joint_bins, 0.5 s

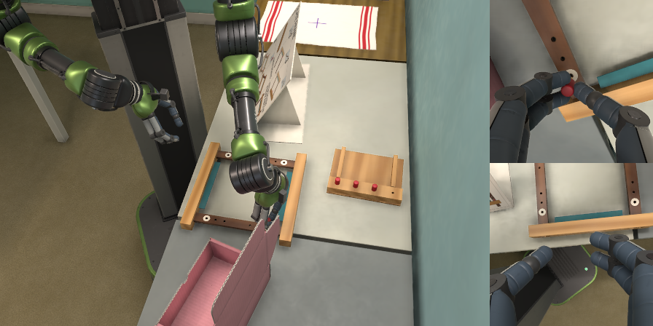R joints -33 -37 123 51 -83 50, 196 -6 189, 24 44 -86, 84 -54 -4, 40, tips 0 -29 145, 12 28 147, -12 28 146. L joints -15 10 67 -25 -101 -46, 470 152 58, 5 -8 -100, -46 88 -9, 2, tips 0 10 144, 12 -9 146, -12 -8 146. Torso joints 821. Base. Camera 1054 -60 1008, -63 17 -76, 34 94 -6

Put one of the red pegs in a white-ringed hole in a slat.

128 128 128 128 128 128 82 128 128 128 128 128 128 128 128 128 126 130 121 126 131 133 1 128 128 128 128 128 128 128 128 128 128 128 128 128
